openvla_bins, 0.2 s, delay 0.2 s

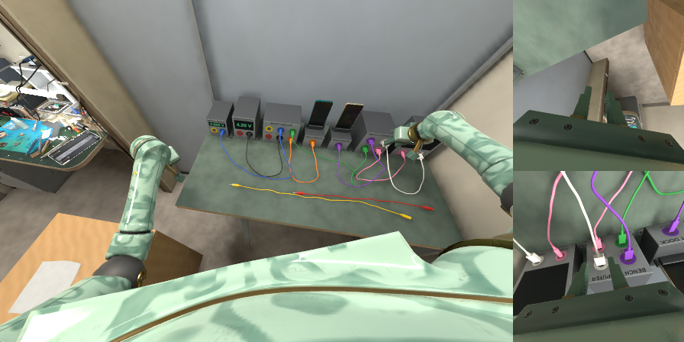R 562 -115 707, 9 10 99, -99 -13 10, 34. L -343 -15 643, -32 16 93, -75 56 -35, 26. Base. Head -11 57. Camera 654, 0 -55 -84

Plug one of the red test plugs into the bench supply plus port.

112 153 111 126 115 110 71 128 128 128 128 128 128 60 128 128 128 128 128
